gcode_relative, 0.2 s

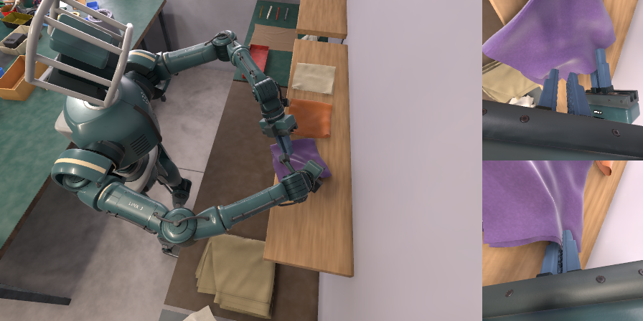R 694 -37 1174, 39 63 -67, 39 54 75, 3. L 594 11 1212, 45 -39 -80, 72 -38 59, 13. Base. Camera 526 -489 1929, -9 52 -85, 99 17 0

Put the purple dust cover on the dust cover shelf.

T1 G91 G1 X0.0 Y0.0 Z0.0 A0.0 B0.0 C0.0 S4.4
